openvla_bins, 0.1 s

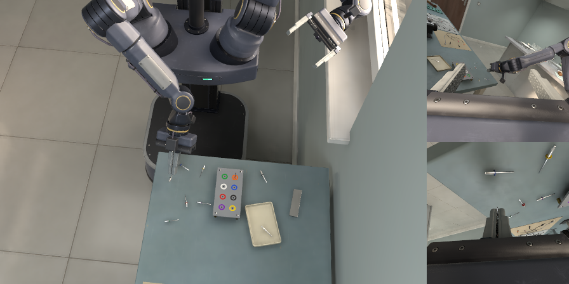R -123 84 1516, -14 93 34, 94 23 -24, 1. L 258 -268 1424, -74 60 -30, -62 -78 -2, 110. Camera 1396, 2 -51 -86

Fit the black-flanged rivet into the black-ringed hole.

135 130 126 134 150 131 8 128 128 128 128 128 128 255
